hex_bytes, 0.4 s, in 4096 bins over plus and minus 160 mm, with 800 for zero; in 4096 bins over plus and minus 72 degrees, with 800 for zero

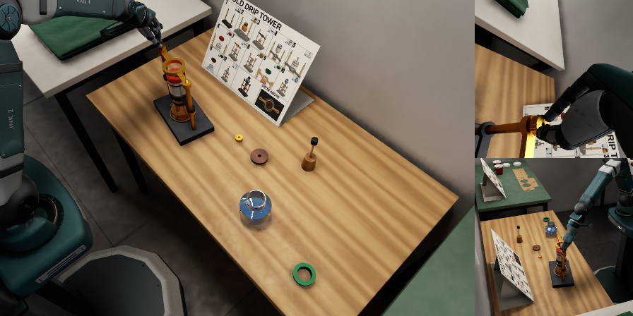R -238 698 910, 32 95 3, -5 -2 100, 1, tips 15 34 125, 16 57 125, 7 44 74. Base. Camera 966, 0 82 57, 100 0 0

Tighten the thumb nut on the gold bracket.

80D7FF8628428CE8FFFCD800800800800800800800800800800800800
